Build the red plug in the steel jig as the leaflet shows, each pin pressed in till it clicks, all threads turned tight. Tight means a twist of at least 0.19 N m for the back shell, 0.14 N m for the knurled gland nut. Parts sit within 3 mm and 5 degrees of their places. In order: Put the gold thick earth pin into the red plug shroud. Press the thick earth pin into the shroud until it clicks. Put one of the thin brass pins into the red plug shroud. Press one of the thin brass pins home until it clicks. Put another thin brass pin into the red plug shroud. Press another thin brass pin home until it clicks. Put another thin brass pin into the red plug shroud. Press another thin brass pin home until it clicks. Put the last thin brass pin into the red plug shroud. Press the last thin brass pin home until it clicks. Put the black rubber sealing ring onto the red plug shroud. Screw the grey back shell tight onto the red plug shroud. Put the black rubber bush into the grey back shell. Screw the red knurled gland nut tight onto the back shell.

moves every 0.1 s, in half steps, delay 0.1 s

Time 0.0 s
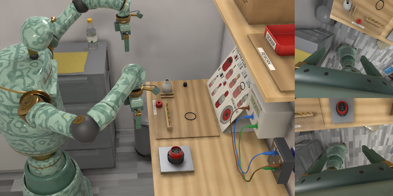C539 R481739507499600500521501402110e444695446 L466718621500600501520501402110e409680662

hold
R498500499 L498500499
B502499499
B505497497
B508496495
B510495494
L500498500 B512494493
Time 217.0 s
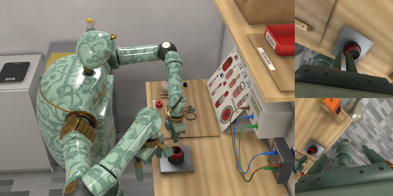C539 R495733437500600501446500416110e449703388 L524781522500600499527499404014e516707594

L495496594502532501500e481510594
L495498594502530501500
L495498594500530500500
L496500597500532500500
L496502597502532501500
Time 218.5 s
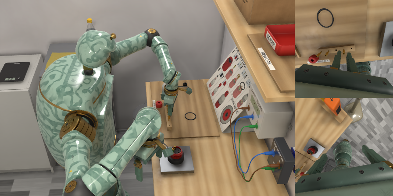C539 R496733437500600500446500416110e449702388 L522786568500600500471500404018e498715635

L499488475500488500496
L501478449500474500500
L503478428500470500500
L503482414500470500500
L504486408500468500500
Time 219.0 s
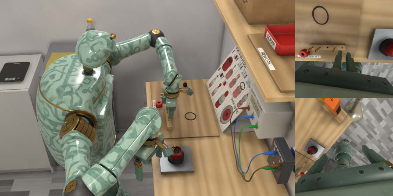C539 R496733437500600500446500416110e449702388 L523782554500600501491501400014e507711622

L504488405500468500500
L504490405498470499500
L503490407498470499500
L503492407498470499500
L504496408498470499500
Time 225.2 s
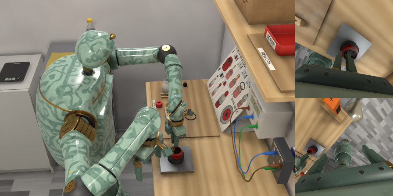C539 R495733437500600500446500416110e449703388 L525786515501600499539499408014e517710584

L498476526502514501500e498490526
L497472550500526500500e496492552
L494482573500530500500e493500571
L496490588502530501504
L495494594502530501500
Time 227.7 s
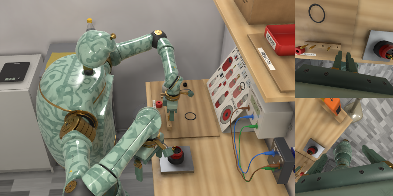C539 R496733437500600500446500416110e449702388 L523781549499600501497501400014e509710617

L504490405498468499500
L503490407498470499500
L503492407500470500500
L504496410500470500500e515498413
L504504421498470499500
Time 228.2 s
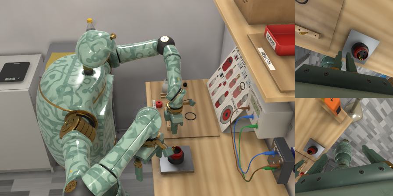C539 R496733437500600500446500416110e449702388 L524779523499600501526501403014e516706592

L502512438498472499500
L501520467498482499500
L501526489
L500526500
L499524502
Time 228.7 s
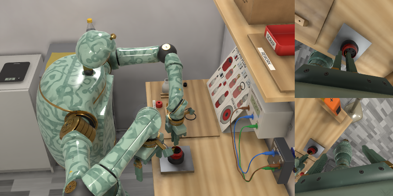C539 R496733437500600500446500416110e449703388 L524785515500600500539500408014e517709583

L499522502
L499522502
L499524502
hold
hold
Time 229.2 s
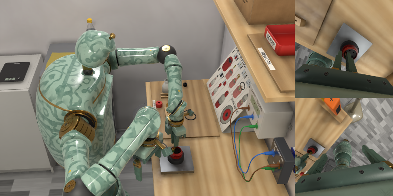C539 R495733437500600500446500416110e449702388 L525786515500600499539498408013e517710584

hold
L499504502
L499486506504502502500
L498474526502512501500
L495472549500524500500
L494482573500530500500
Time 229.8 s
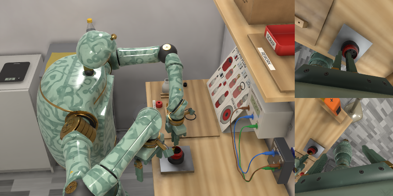C539 R496733437500600501446500416110e449703388 L524782518500600499533500406014e516708590

L496490588500532500504
L495494594502532501500
L494498596502532501500
L494500596500530500500
L496500597500530500500
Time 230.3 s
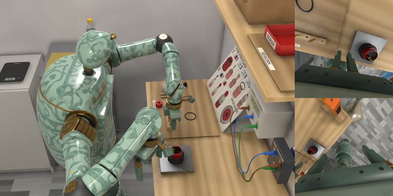C539 R496733437500600501446500416110e449703388 L523780542500600500504500400018e511709614

L496502595502532501500
L496504592503532499500
L496510579500530500500
L496518561500528500500
L498520535502518501500
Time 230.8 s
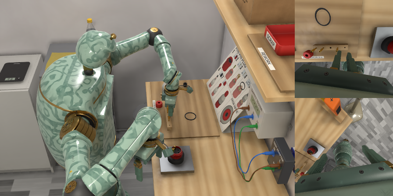C539 R495733437500600501446500416110e449703388 L522782565500600499476499403018e499713634

L499518511
L499512502
L500506500
hold
hold
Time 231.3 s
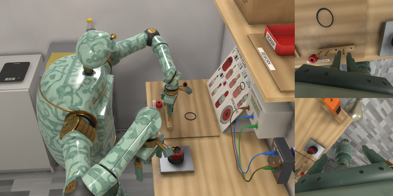C539 R496733437500600500446500416110e449703388 L522786568500600500471500404018e499715634

hold
L501488476500488500496
L500478451500474500500
L502478427501468498500
L503482414500470500500e545486429
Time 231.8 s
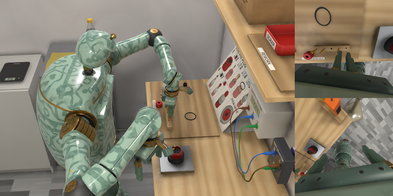C539 R496733437500600500446500416110e449702388 L522782559500600500486500401014e504712627

L504486408500470500500
L503488407500470500500
L503490407500470500500
L504492405498468499500
L504492405498468499500
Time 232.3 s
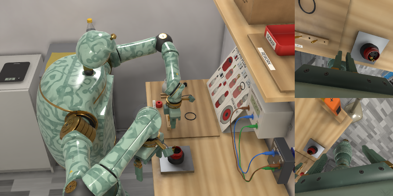C539 R496733437500600500446500416110e449703388 L524780533500600501515501401014e514707602

L504496410498470499500
L503504420498470499500
L502512438500472500500
L502520465500482500500
L501526489498494499500
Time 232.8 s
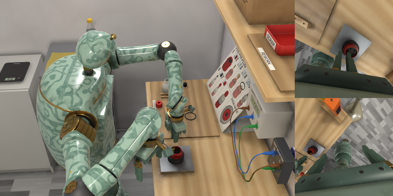C539 R496733437500600500446500416110e449703388 L524782515499600501539501408014e516706583

L499526502
L499524502
L500522500
L499522502
L499524502
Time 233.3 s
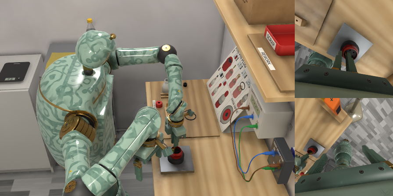C539 R495733437500600500446500416110e449703388 L524786515501600499539499408013e517710583

hold
hold
hold
L499504502
L499486506504502502500
L499476524502514501500
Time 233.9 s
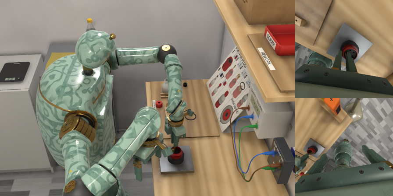C539 R496733437500600500446500416110e449703388 L524786515500600500539500408014e517709584

L497472550500524500500e496494552
L496480574500530500500
L496490588500532500504
L496496592500532500500
L495498594502530501500
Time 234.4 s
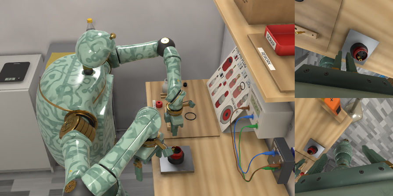C539 R496733437500600501446500416110e449702388 L524781532500600499516499401018e514708604

L495498594502530501500
L495500594500530500500
L495502594500530500500
L495504594502532501500
L495510580502532501500
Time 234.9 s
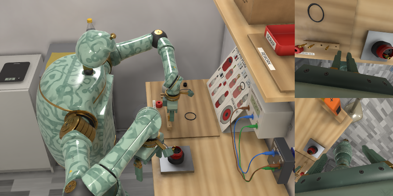C539 R496733437500600501446500416110e449702388 L523781557500600499487499401018e503711628

L496516561502528501500
L499520533500518500500
L499518511
L499512502
L500506500
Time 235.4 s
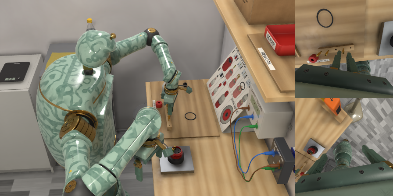C539 R496733437500600500446500416110e449702388 L522785568500600499470499405018e498715635

hold
hold
hold
L501488476500486500496
L500478451502474501500
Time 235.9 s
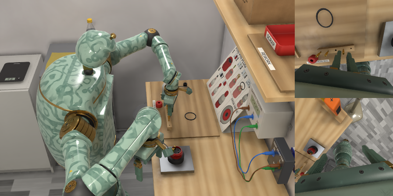C539 R495733437500600500446500416110e449702388 L522785566500600500474499403018e500715633

L503476428502470501500
L503482414500470500500
L503486407498470499500
L503488407498468499500
L503490407500468500500e533490414
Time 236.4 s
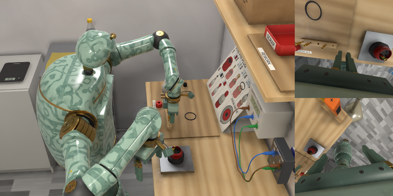C539 R496733437500600500446500416110e449702388 L523780543500600500503500400014e511708612

L503492407500470500500
L504494405498470499500
L504494408498470499500
L503502420498470499500
L502512438498472499500
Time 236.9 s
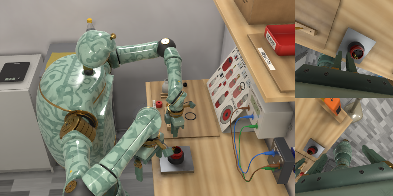C539 R496733437500600500446500416110e449702388 L524779519499600500531501405014e516706588

L503522468498482499500
L502526492
L500526500
L497524501
L499522502
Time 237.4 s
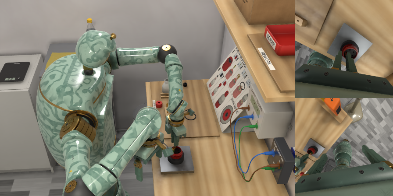C539 R496733437500600500446500416110e449702388 L524786515500600500539500408014e517710583

L499522502
L499524502502500501500
hold
hold
hold
L499504502
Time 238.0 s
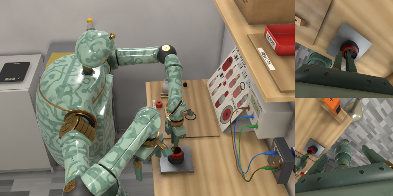C539 R495733437500600500446500416110e449702388 L524786515501600499539499408013e517710584

L499486506504502502500
L498476526502514501500
L497472550500526500500
L494480573500530500500
L496490588500530500504
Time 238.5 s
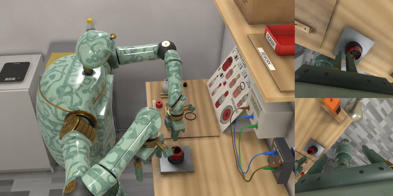C539 R495733437500600501446500416110e449702388 L524781524500600500524500403014e516707594

L496496592500530500500
L495498594502532501500e476514595
L494498596502532501500
L494500596500530500500
L495502594500530500500
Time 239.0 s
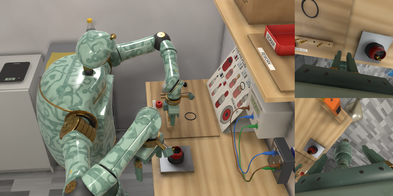C539 R496733437500600501446500416110e449703388 L523780549500600499496499400018e509710619

L496504592502532501500
L496510579502532501500
L495518563502528501500
L497520537503518499500
L500518513501506498500
